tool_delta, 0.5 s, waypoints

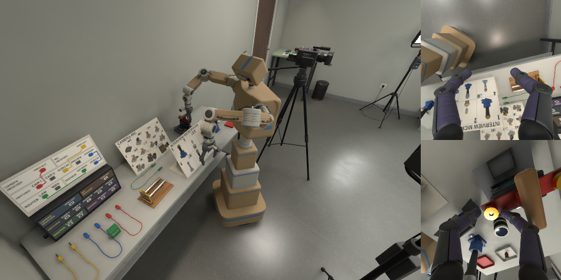R -204 1035 1586, 0 100 0, -37 0 93, 36, tips 0 -26 146, 0 26 147. L -11 836 850, 0 100 0, -70 0 -71, 73, tips 0 45 146, 0 -45 147. Base. Camera 2033, 0 63 78, 100 0 0

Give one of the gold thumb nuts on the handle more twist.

R500500501500500467483t500505499i500493498 L500500500500500500501t500500500i500500500 B500500500
